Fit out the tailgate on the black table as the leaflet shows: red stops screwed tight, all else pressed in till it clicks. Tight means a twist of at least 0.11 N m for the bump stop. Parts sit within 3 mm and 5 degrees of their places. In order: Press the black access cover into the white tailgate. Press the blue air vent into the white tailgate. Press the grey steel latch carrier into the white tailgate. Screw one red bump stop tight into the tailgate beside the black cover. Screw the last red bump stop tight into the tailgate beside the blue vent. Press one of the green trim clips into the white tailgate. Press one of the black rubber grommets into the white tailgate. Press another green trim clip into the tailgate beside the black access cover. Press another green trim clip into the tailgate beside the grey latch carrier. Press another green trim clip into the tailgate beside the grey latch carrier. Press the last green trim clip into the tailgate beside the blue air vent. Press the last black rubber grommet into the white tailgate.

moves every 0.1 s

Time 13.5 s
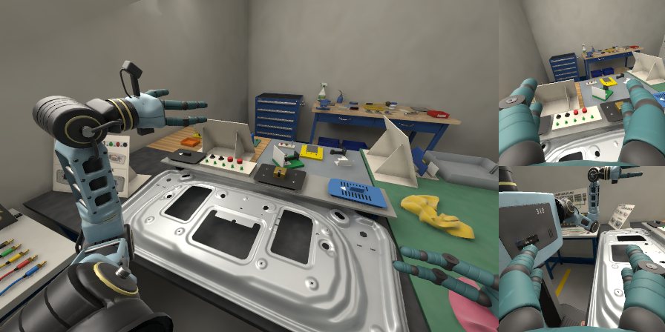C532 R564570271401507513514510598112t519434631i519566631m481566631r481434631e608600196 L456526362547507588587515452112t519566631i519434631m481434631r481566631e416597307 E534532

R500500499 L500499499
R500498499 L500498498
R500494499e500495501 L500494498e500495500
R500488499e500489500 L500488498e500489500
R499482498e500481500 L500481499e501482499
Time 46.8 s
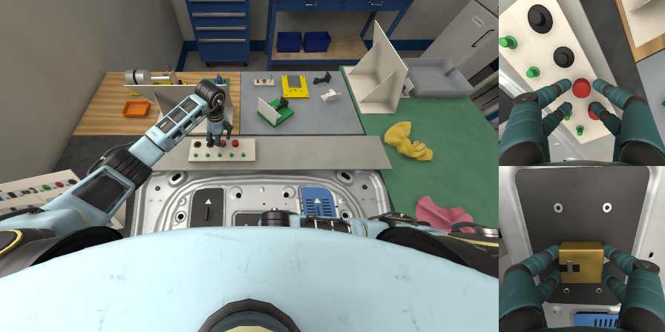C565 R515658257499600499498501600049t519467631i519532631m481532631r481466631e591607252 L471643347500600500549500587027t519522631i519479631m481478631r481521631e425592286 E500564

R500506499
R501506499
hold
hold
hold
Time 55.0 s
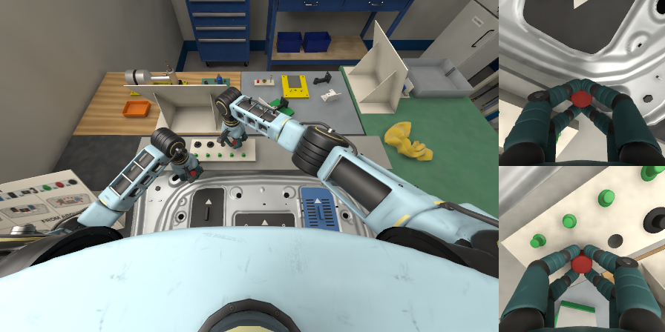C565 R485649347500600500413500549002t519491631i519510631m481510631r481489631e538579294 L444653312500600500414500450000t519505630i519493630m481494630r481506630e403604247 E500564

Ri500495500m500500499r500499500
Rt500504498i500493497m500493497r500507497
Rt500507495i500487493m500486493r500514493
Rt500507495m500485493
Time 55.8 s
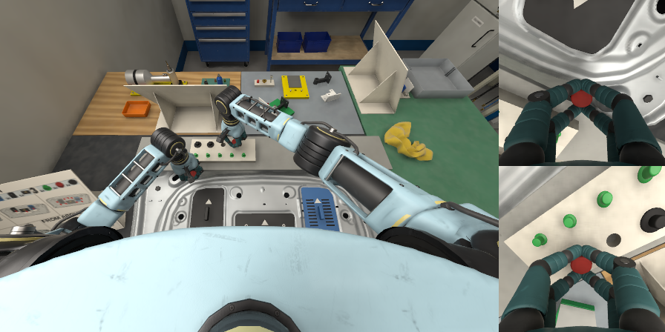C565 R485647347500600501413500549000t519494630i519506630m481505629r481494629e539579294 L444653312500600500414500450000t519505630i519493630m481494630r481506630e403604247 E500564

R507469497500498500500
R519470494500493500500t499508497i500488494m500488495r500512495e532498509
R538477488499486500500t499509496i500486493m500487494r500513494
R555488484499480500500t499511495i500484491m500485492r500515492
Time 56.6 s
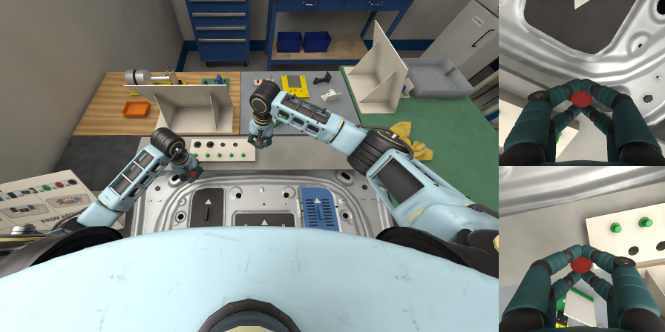C565 R513638339499600501401499513000t519495630i519506630m481505630r481493630e573583294 L443653312500600500414500450000t519505630i519493630m481494630r481506630e403604247 E500564

R566507480499475499500
R566507480499475499500
R566507480499475500500
R566507480499475500500
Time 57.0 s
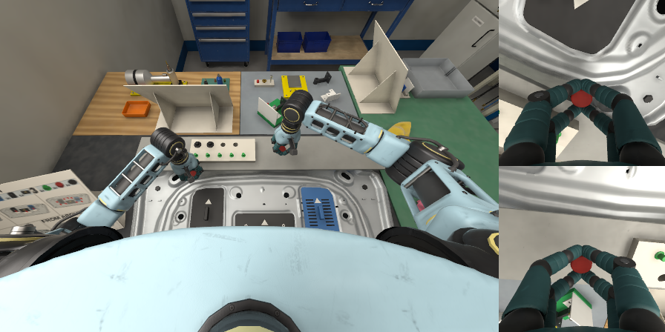C565 R535640333499600501401499485000t519495630i519506630m481505630r481493630e593582286 L444653312500600500414500450000t519505630i519493630m481494630r481506630e403604247 E500564

R566507480499475500500e548483470
R566507480499475499500
R565507480499475499500
R565507480499475499500
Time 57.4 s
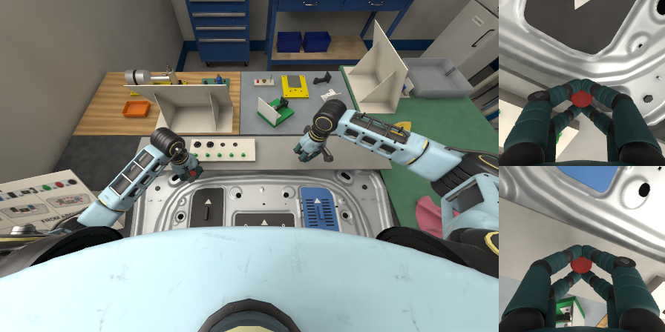C565 R556643327499600501410500457000t519495630i519506630m481505630r481493630e609576275 L443653312500600500414500450000t519505630i519493630m481494630r481506630e403604247 E500564

R565507480499475499500
R565506481499475500500
R564506480500475500500
R564506481500476500500
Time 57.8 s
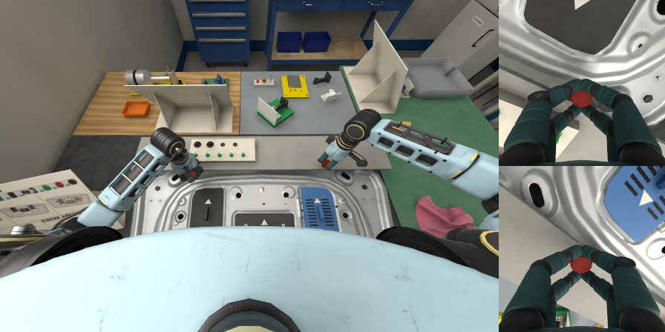C565 R578645321499600500426499433000t519495630i519506630m481505630r481493630e620568263 L443653312500600500414500450000t519505630i519493630m481494630r481506630e403604247 E500564

R564506480500476499500
R561508481500477499500
R555511483500479499500
R541514487500484499500
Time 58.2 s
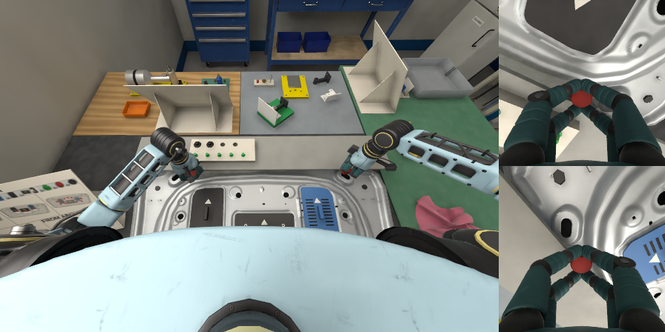C565 R598649315499600500446500416000t519495630i519506630m481505630r481494630e625561253 L443653312500600500414500450000t519505630i519493630m481494630r481506630e402604248 E500564

R524516492500490499500
R510513496500485499500 L499500499500499500500
R502508498500469500500
R500503499500453500500
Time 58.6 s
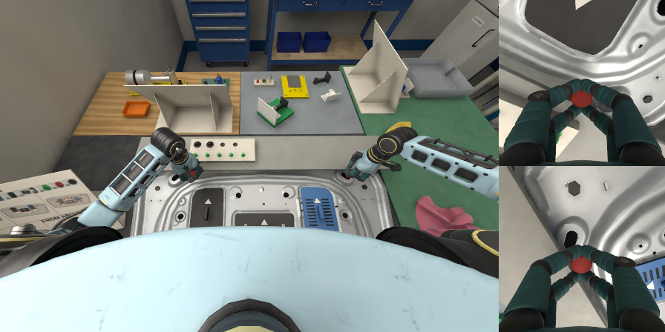C565 R602653314500600500461500408000t519495630i519506630m481505630r481494630e625561251 L443653312500600500414500449000t519505630i519493630m481494630r481506630e402604247 E500564

R499500499500444500500
R499499499500451500500
R499499499500469500500
hold
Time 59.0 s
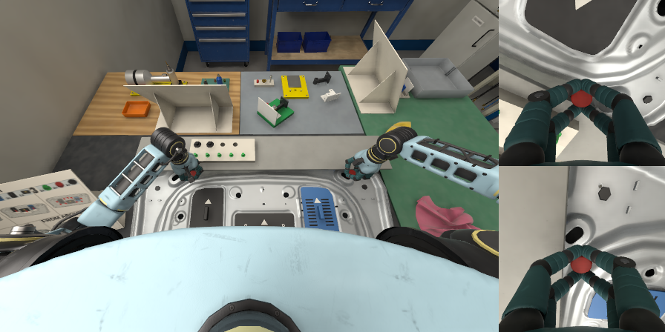C565 R602653314500600499518499402000t519495630i519506630m481505630r481494630e625561251 L443653312500600500414500449000t519505630i519493630m481494630r481506630e403604247 E500564

R499499499501496500500
hold
hold
B499500500
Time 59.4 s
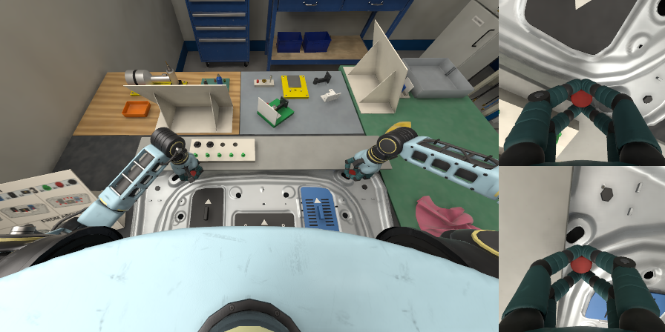C565 R602653314500600500519500402000t519495630i519506630m481505630r481494630e625561251 L443653312500600500414500449000t519505630i519493630m481494630r481506630e403604247 E500564

B492502500
B478506501
B463510502
B450513502
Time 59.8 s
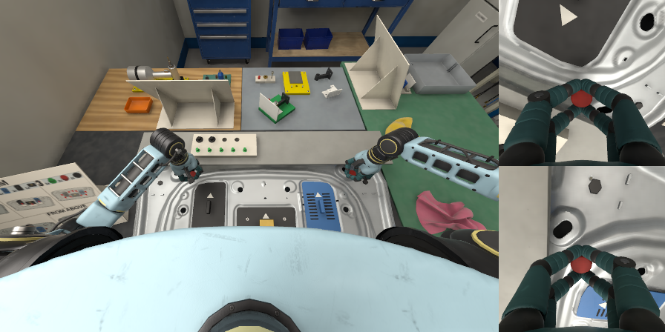C565 R602653312500600499519499402000t519495630i519506630m481505630r481494630e625560250 L443653310499600499414499449000t519505630i519493630m481494630r481506630e402603246 E500564

B444515502
B442515502
B447514502
B457511502
